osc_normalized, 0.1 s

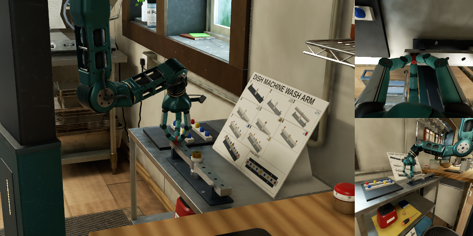R 388 83 76, 0 0 -100, -65 -76 0, 10, tips 0 -14 152, 13 7 152, -11 6 152. Base. Camera -440 -1240 621, 51 81 -29, 85 -53 1

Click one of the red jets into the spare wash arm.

[0.000, 0.000, 0.000, 0.006, -0.002, 0.007, 1.00, 0.000, -0.053, 0.028, 0.069, 0.038, 0.044, -0.066, 0.037, 0.044, 0.000, 0.000, 0.000]
